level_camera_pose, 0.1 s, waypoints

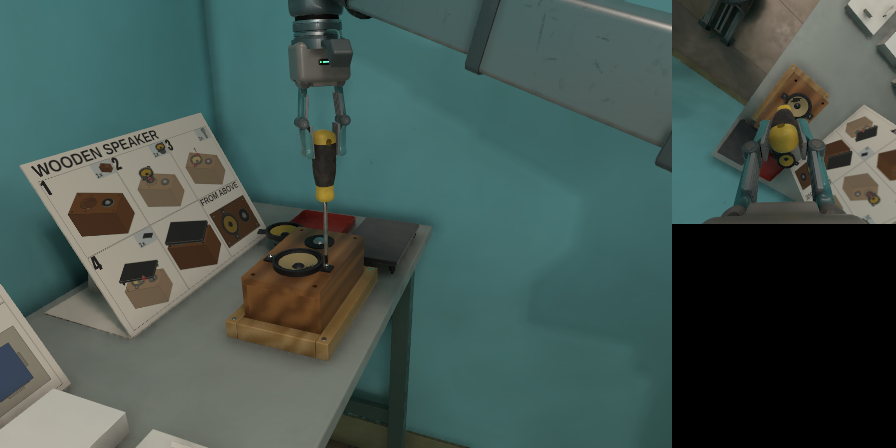R -19 172 671, 3 100 -7, -94 0 -33, 32. Base. Camera 466, -1 40 92, 100 1 0
R495543418503600493406500467032 B500500500

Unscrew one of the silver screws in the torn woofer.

R495543418498600492403500525023
